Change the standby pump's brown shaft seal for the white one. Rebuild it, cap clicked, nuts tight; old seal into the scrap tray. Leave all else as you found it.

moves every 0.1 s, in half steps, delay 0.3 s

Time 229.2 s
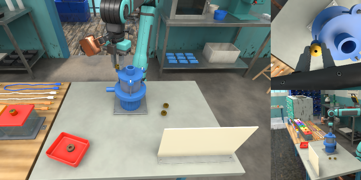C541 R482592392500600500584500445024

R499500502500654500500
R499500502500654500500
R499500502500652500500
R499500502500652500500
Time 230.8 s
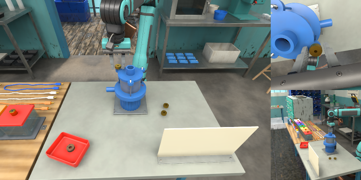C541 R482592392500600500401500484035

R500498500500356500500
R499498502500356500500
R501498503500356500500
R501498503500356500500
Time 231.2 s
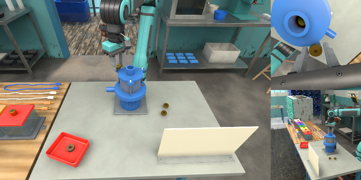C541 R482592392500600500440500420035

R501498503500356500500
R499498502498358499500
R499500502498358499500
R499500502498358499500
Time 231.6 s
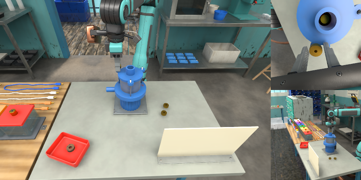C541 R482592392500600501515501401035

R499498502500356500500
R499498502500356500500
R500498500498356499500
R500498500498356499500
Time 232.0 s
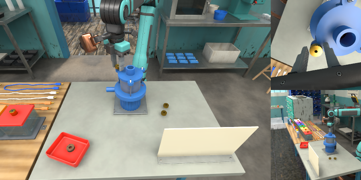C541 R482592392500600500580500440035

R499498502498356499500
R499498502500356500500
R499498502500358500500
R499500502500358500500
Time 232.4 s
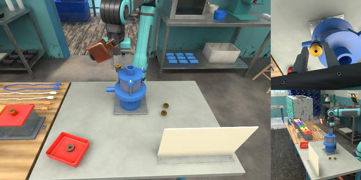C541 R482592392500600500599500515035

R499500502501358498500
R499498502501364498500
R500498500501400498500
R500498500500450500480
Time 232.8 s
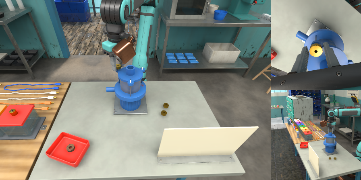C541 R482592392499600500560500580035

R500498500500520500500
R499498502500580500500
R499498502500618500500
R499498502500636500500
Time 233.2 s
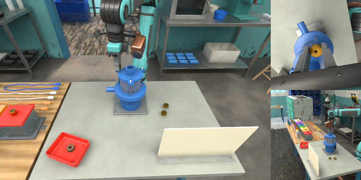C541 R482592392500600500513500599025

R499498502500642500500
R499498502500644500500
R500500500500644500500
R500500500500644500500
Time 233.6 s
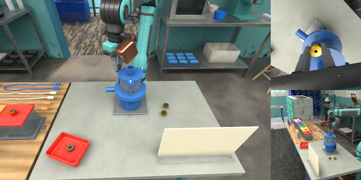C541 R482592392500600500559500581024

R500498500500644500500
R500498500499644502500
R499498502499642502500
R499498502500642500500
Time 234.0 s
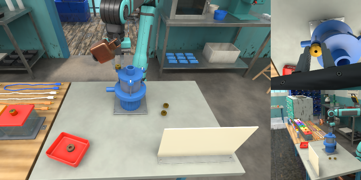C541 R482592392500600500600500505024

R499498502500644500500
R499498502500644500500
R499498502500644500500
R499498502502644501500
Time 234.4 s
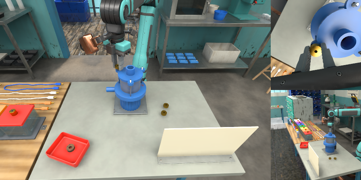C541 R482592392500600500574500433024

R499498502502644501500
R499500502502644501500
R499498502500642500500
R499498502500642500500
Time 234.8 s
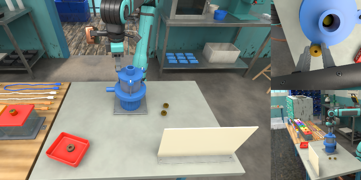C541 R482592392500600500505500400024

R499498502500642500500
R499498502500644500500
R499500502500644500500
R499500502501636498500
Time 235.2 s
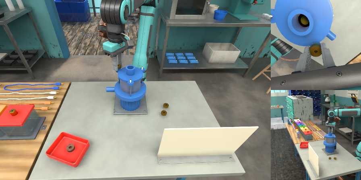C541 R482592392500600500433500426024

R499498502501600498500
R499498502500558500500
hold
hold
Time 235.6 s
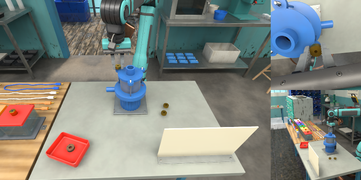C541 R482592392500600500400500493024

hold
hold
R499498502500454500511
R499498502501408498500
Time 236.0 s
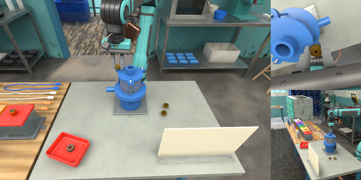C541 R482592392500600500400500510024

R499498502501368498500
R499498502500354500500
R499498502500350500500
R501498503500348500500
R501498503500348500500
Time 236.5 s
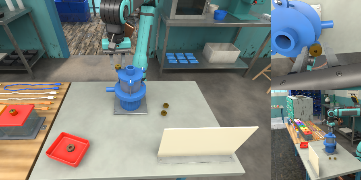C541 R482592392500600500404500473035

R499498502500348500500
R499498502499348502500
R499498502497348501500
R500498500498348499500
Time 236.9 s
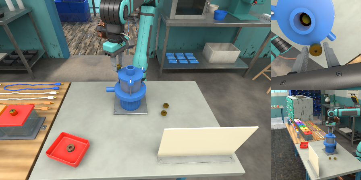C541 R482592392500600501455501411035

R499498502498348499500
R500498500500348500500
R499498502500348500500
R501498503500348500500
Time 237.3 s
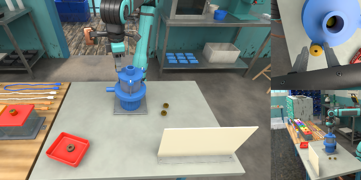C541 R482592392500600500535500406035

R499500502498348499500
R499500502498348499500
R499498502498348499500
R499498502500348500500
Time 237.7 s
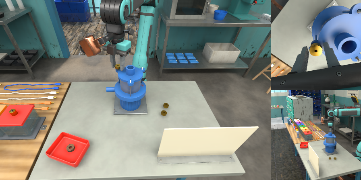C541 R482592392500600501589500454035

R500498500500348500500
R500498500500348500500
R500498500501348498500
R499498502501348498500
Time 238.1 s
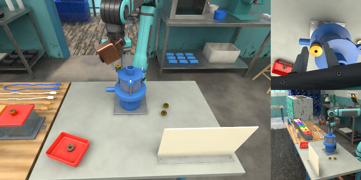C541 R482592392500600500590500544035

R499500502501348498500
R499500502500348500500
R501498503500356500500
R501498503500394500500
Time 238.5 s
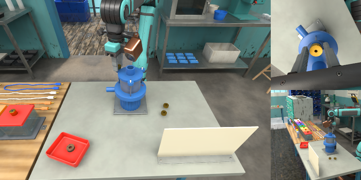C541 R482592392500600500528500596035

R499498502501446498480
R500498500501522498500
R500498500500584500500
R499498502500626500500
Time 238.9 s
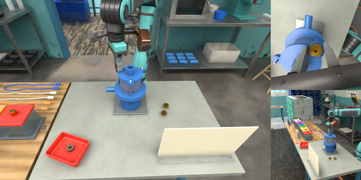C541 R482592392500600500452500588035

R499498502500646500500
R499498502500652500500
R499498502500652500500
R499498502500652500500
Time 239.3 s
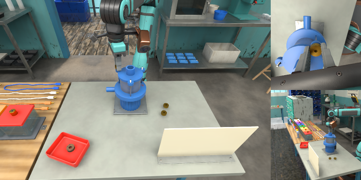C541 R482592392500600500477500597024

R499498502500652500500
R499498502500652500500
R499498502500652500500
R499498502500652500500
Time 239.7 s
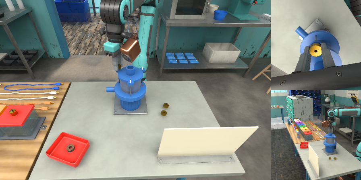C541 R482592392500600500556500583024

R499498502500652500500
R499498502500652500500
R499498502500652500500
R499498502500652500500
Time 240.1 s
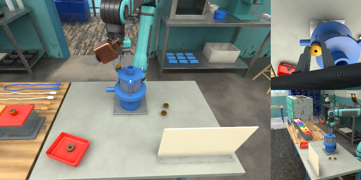C541 R482592392500600499599500514024

R499498502500652500500
R499498502500652500500
R499498502500652500500
R499498502500652500500
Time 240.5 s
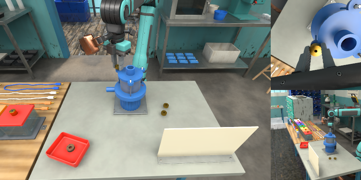C541 R482592392500600500577500437024

R499498502500652500500
R499498502500652500500
R499498502500652500500
R499498502500652500500
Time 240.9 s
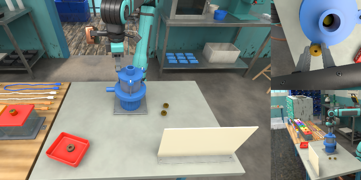C541 R482592392499600500505500400024

R499498502500652500500
R499498502500652500500
R499498502500644500500
R499498502500606500500
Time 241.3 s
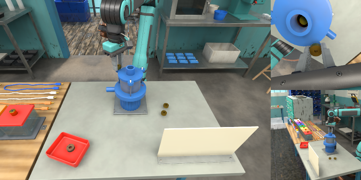C541 R482592392500600500430500429024

R499498502500554500511
R499498502500482500500
R499498502498422499500
R499500502498382499500
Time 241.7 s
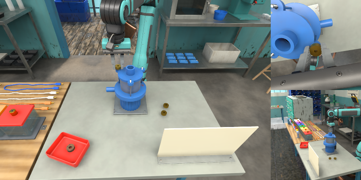C541 R482592392500600501400500492024

R499500502500364500500
R500500500500358500500
R500498500500356500500
R500498500500356500500
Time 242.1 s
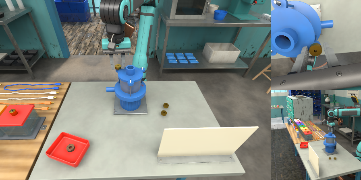C541 R482592392500600500401500484035

R501498503499356502500
R501498503499356502500
R501498503500356500500
R499498502500358500500
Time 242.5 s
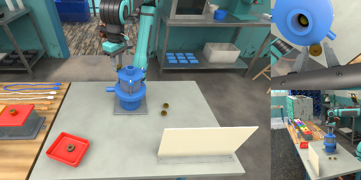C541 R482592392500600500449501414035

R499498502500358500500
R499498502498358499500
R499498502498356499500
R499498502498356499500
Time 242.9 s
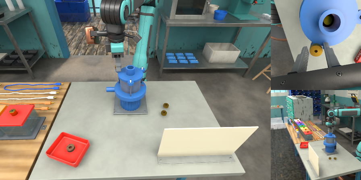C541 R482592392500600501525501403035

R500500500500356500500
R500500500500356500500
R500500500500356500500
R499498502498356499500
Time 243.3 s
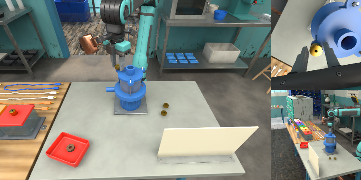C541 R482592392500600500586500449035

R499498502499358497500
R499498502501358498500
R499498502500358500500
R499498502500356500500
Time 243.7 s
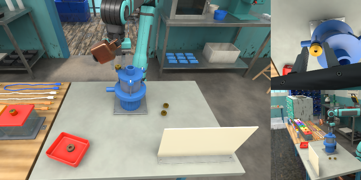C541 R482592392499600500597500525035

R499498502500364500500
R499498502501400498500
R500498500501442498500
hold
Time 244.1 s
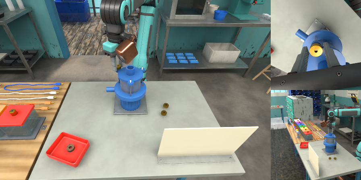C541 R482592392500600500551500586035

hold
hold
hold
R499500502500544500480
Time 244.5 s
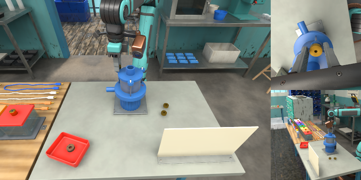C541 R482592392500600500510500600035

R499500502500588500500
R499500502500624500500
R499498502499638502500
R499498502499642502500
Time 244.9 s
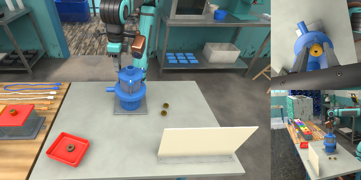C541 R482592392500600500513500599035

R499498502499644502500
R500498500500644500500
R500498500500644500500
R500498500500644500500
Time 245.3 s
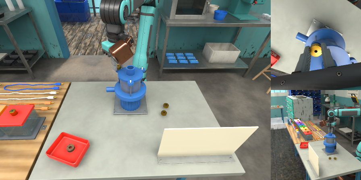C541 R482592392500600500580500560024

R499498502499644502500
R499498502499644502500
R499498502500644500500
R499500502500642500500
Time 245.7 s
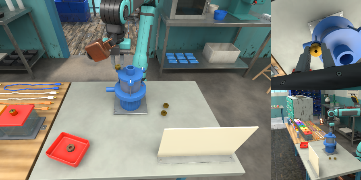C541 R482592392500600500599500485024

R499500502502642501500
R499498502502642501500
R499498502502644501500
R499498502502644501500
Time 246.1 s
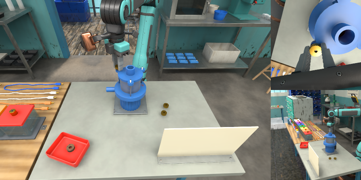C541 R482592392500600500560500420024

R499498502500644500500
R499498502500644500500
R499498502500644500500
R499498502500644500500
